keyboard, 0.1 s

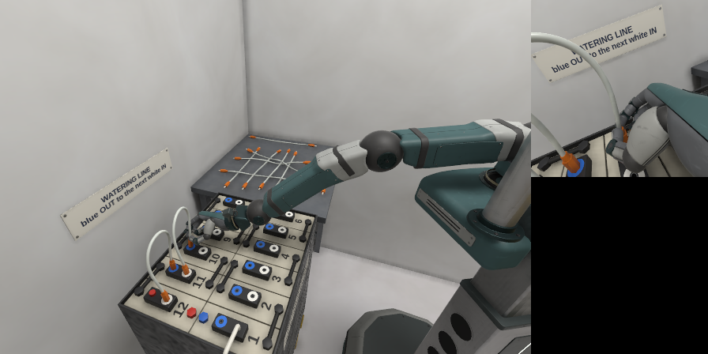R -239 565 534, -70 49 -52, -60 0 80, 0, tips 18 36 105, 19 53 107, 7 43 68. Base. Camera 1479, 0 54 84, 100 1 0

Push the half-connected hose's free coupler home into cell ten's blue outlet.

> a3 s3 thumb -1 -3 2 index -1 2 2 middle 0 0 -1
